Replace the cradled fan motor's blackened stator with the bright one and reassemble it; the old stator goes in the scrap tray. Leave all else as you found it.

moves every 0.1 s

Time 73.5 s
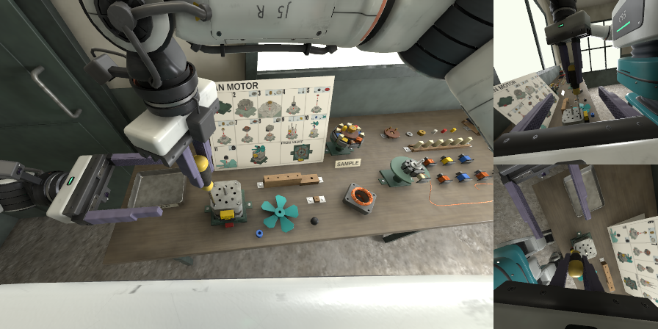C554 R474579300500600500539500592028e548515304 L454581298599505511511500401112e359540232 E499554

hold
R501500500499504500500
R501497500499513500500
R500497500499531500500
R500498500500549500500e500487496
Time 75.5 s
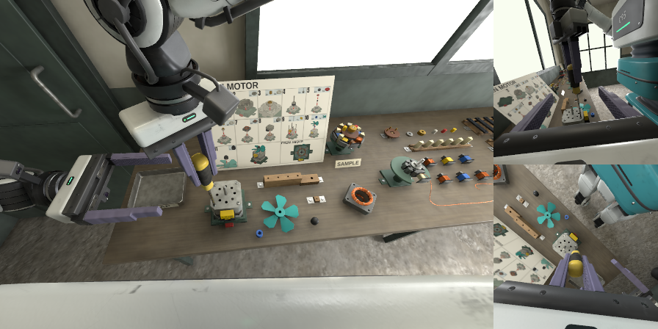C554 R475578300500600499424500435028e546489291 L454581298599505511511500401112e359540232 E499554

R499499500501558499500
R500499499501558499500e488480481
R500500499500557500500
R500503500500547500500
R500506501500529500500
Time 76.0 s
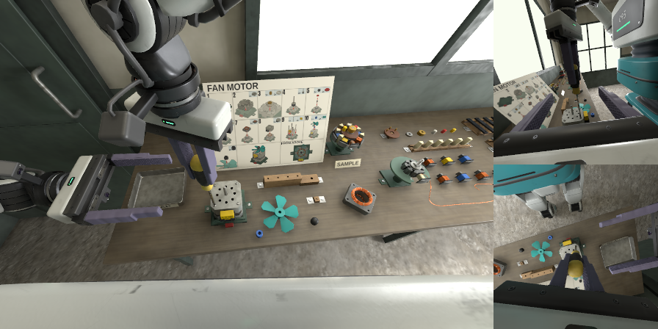C554 R474579300500600500407500537028e540481282 L454581298599505511511500401112e359540233 E499554

R500505499500493500500
R501503499500460500500
R501503500499445500500
R501503501499441500500e510518518
R501503501499441500500
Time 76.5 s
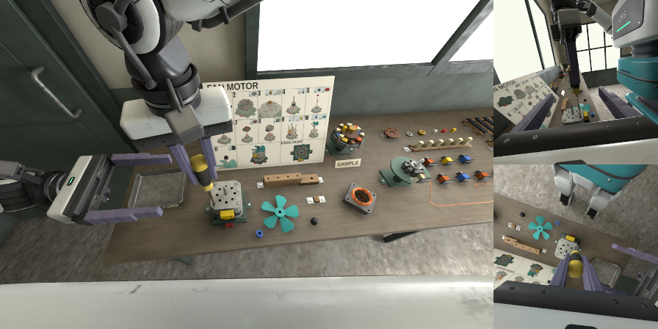C554 R474579300500600500408500460028e544486288 L454581298599505511511500401112e359540233 E499554

R501503500499442500500
R501503500499442500500
R501503501499441500500
R500503501499441500500e505519513
R500503501499441500500
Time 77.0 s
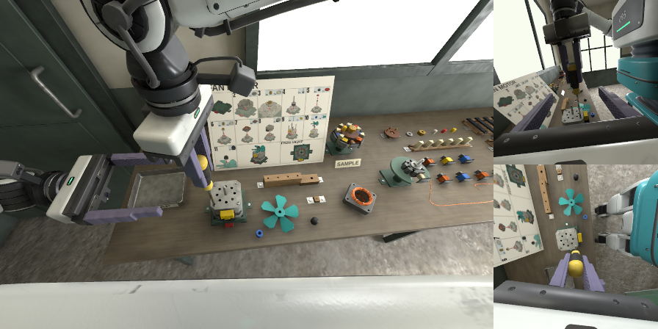C554 R474579300501600500493500400028e547495295 L454581298599505511511500401112e359540232 E499554

R500503500499441500500
R500503500499442500500
R500503500499442500500e503516509
R500503501499441500500
R500503500499441500500
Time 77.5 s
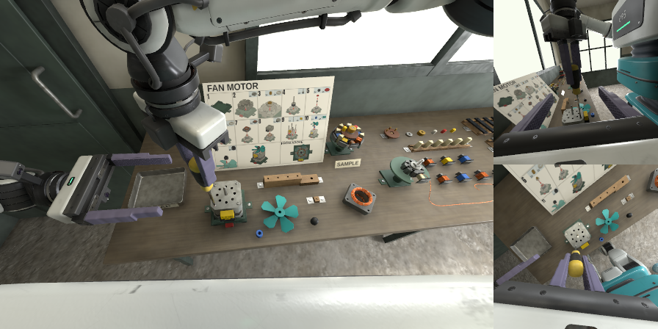C554 R474579300501600501585500448028e549504300 L454581298599505511511500401112e359540233 E499554

R500503500499442500500
R500503500499442500500e501515506
R500503500498441500500
R500503500499441500500
R500503499499442500500
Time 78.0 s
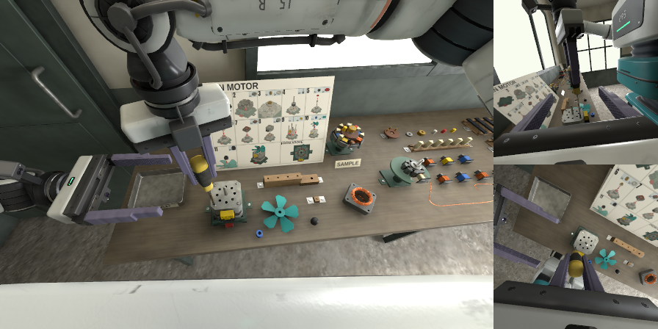C554 R474579300500600501586499551028e549511303 L454581298599505511511500401112e359540233 E499554

R500503499499442500500e501513504
R500503500499445500500
R500503500499465500500
hold
hold
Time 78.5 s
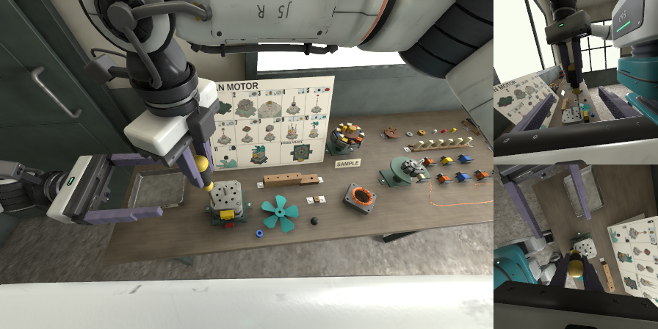C554 R474579300500600500540499592028e549515304 L454581298599505511511500401112e359540233 E499554

R500503500499499500500
hold
R501503500499500500500
R501500500499504500500
R500497500499512500500
R500497500499531500500
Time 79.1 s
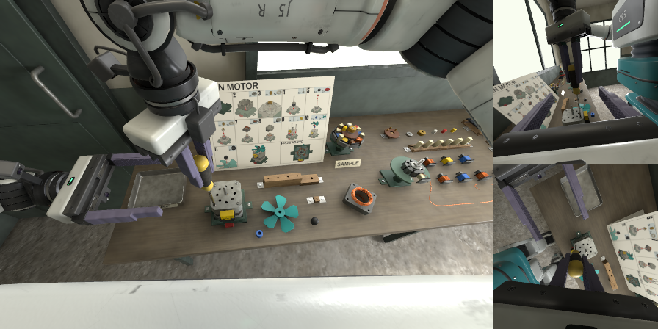C554 R474579300500600500548500588028e549515304 L454581298599505511511500401112e359540232 E499554

R500498500500548500500e500488496
R501499501500556500500
R501499501500559500500
R501500501500559500500
R500500500500559500500e499486495
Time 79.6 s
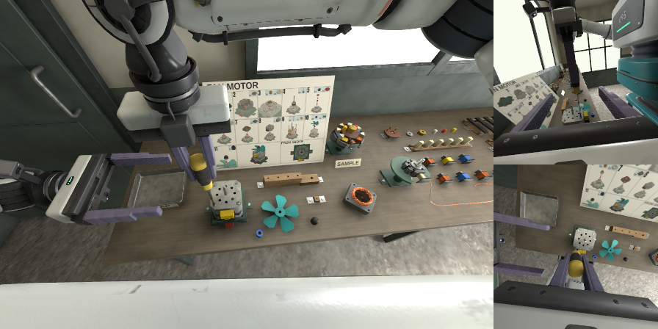C554 R474578300500600500599500515028e549508302 L454581298599505511511500401112e359540232 E499554

R500500500500559500500
R501500500500558500500
R501500500500558500500e499484492
R500499500500559500500
R500499499500559499500
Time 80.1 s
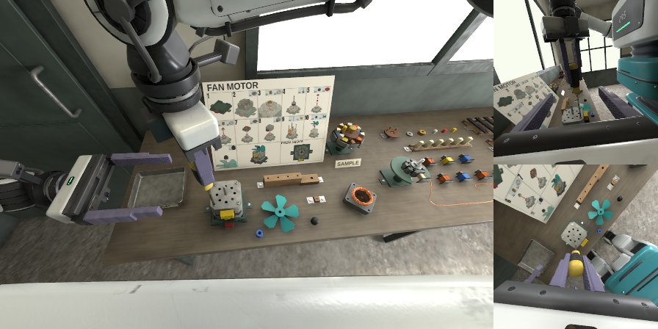C554 R474578300500600499547499412028e549500298 L454581298599505511511500401112e359540232 E499554

R500500499500558499500
R500500500501558500500
R500500500501559500500e496480487
R500499499500559500500
R500499499500559500500
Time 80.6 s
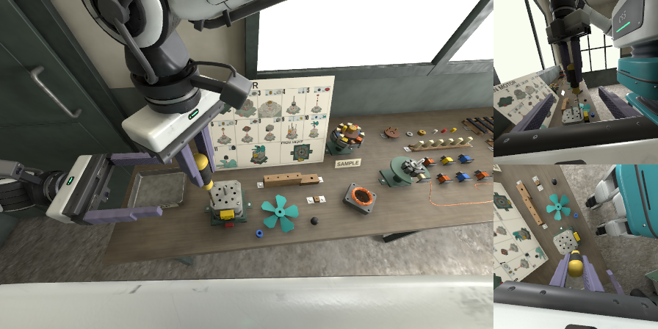C554 R474578300500600499441500419028e546491292 L454581298599505511511500401112e359540232 E499554

R500500500500558500500
R500500499500558499500e490481483
R500500499500559499500
R499500500501557500500
R500503500501546500500
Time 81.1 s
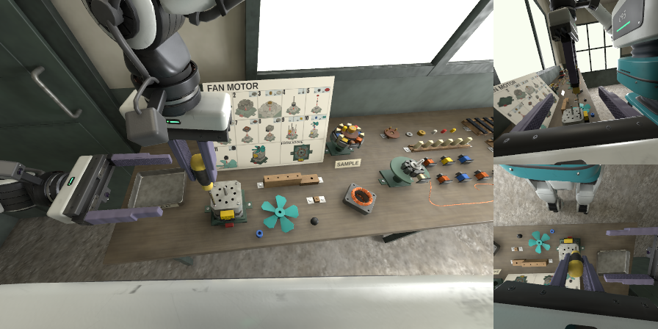C554 R474578300500600500402500517028e541482283 L454581298599505511511500401112e359540233 E499554

R500505500500529499500
R500504500500493500500
R501503500500460500500
R501503500499445500500
R501503501499442500500
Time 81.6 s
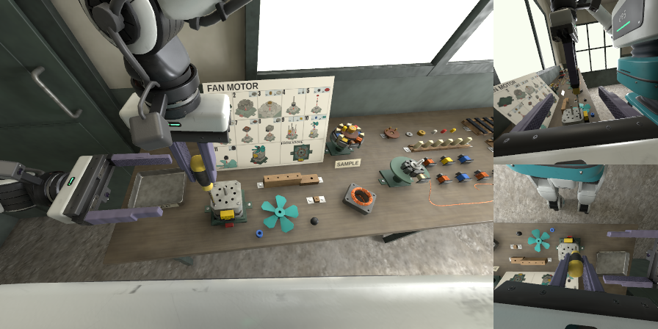C554 R474579300500600500400500503028e542484286 L454581298599505511511500401112e359540233 E499554

R501503500499441500500e509518517
R501503500499441500500
R501503501499441500500
R501503501499441500500
R501503501499442500500e506519513
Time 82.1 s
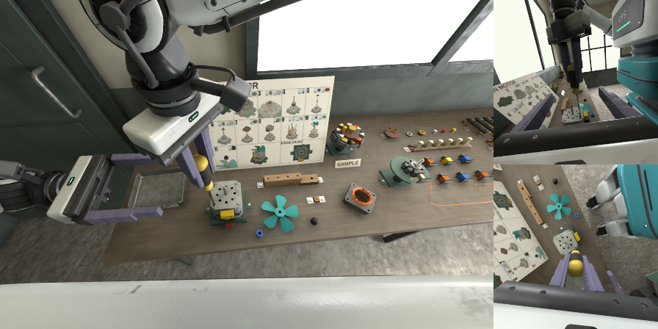C554 R474579300501600500461500408028e547493294 L454581298599505511511500401112e359540233 E499554

R500503501499442500500
R500503501499441500500
R500503501499441500500e504517510
R500503500499441501500
R500503500499442500500
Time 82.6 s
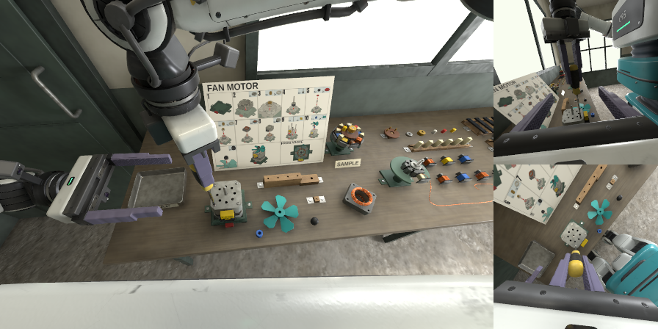C554 R474579300500600500564500423028e548502299 L454581298599505511511500401112e359540233 E499554

R500503500499442500500
R500503500499441500500e502516507
R500503500499441500500
R500503500499442500500
R500503500499442500500
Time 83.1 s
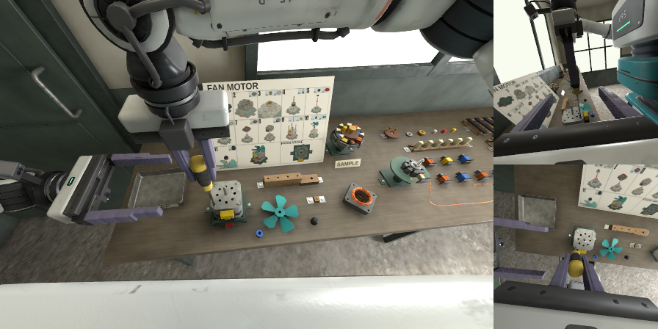C554 R474579300500600501599500510028e549510302 L454581298599505511511500401112e359540233 E499554

R500503500499441500500e500513504
R500503499499441500500
R500503499499446500500
R500503499499466500500
R500503500499487500500
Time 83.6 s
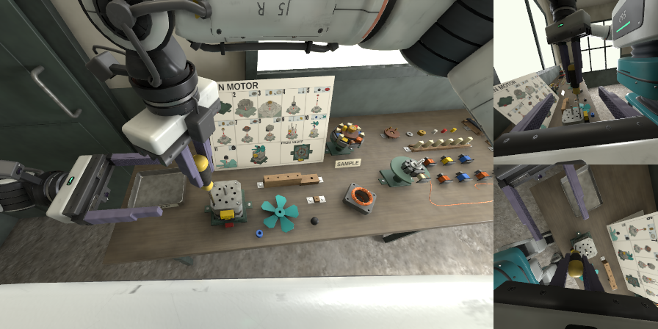C554 R474579300500600500542499591028e548515304 L454581298599505511511500401112e359540232 E499554

hold
hold
R501500500499504500500
R501497500499512500500
R501497500499531500500
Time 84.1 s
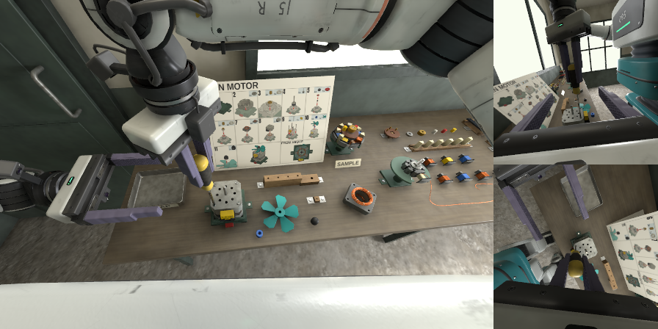C554 R474578300500600500547500588028e549514304 L454581298599505511511500401112e359540232 E499554

R500498500500549500500e500487496
R500499500500557500500
R500499500500558500500
R501500501500559500500
R501500501500559500500
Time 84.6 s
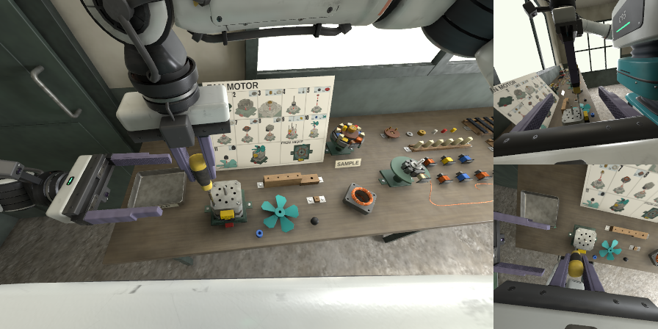C554 R474578300500600500599500515028e549508302 L454581298599505511511500401112e359540232 E499554

R500500500500558500500e499485494
R501500500500558500500
R501499500500559500500
R500499500500559500500e498483491
R500500500500559500500
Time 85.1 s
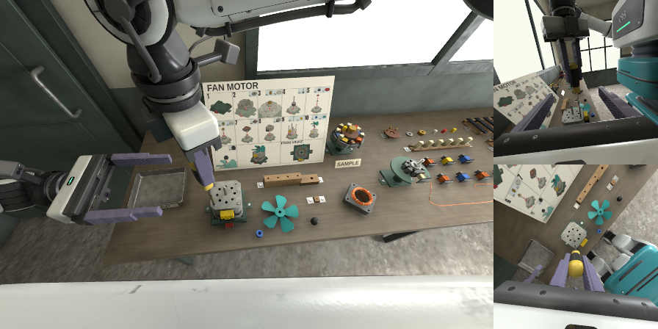C554 R475578300500600499557499418028e549500298 L454581298599505511511500401112e359540232 E499554

R500500499500559499500
R501500499500558499500
R500500500501558500500
R500500500501559500500e495480486
R500499499500559500500
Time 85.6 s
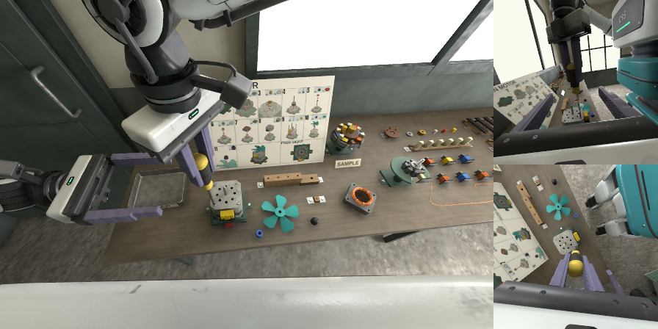C554 R475578300500600500441500419028e546491292 L454581298599505511511500401112e359540232 E499554

R500499499500558500500
R500500499500558499500
R499500500500559499500e488482481
R499500500501557500500
R500503500501546500500
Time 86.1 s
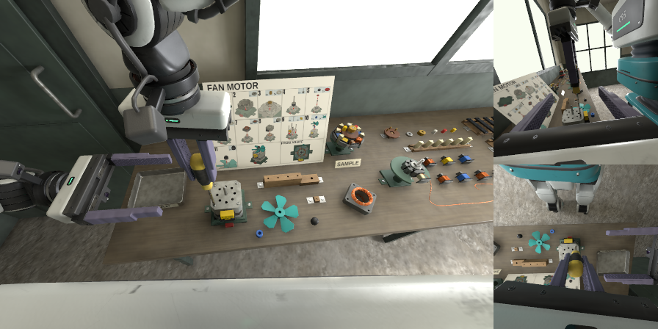C554 R474578300500600500402500517028e541481283 L454581298599505511511500401112e359540232 E499554

R500505500500529500500
R500504500500493499500
R501503500500460499500
R502503500499445500500
R502503501499442500500
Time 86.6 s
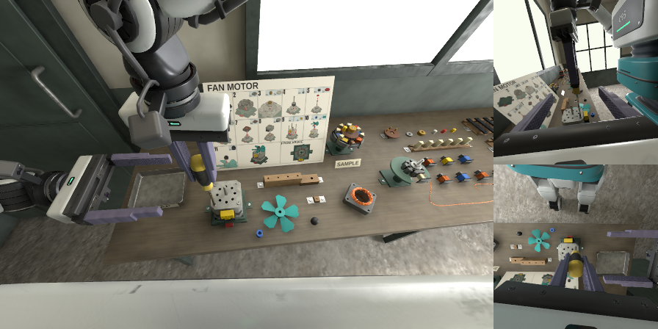C554 R474579300500600500400500492028e543484285 L454581298599505511511500401112e359540233 E499554

R501503500499441500500
R501503501499441500500e508518516
R501503501499441500500
R501503501499441500500
R500503501499442500500
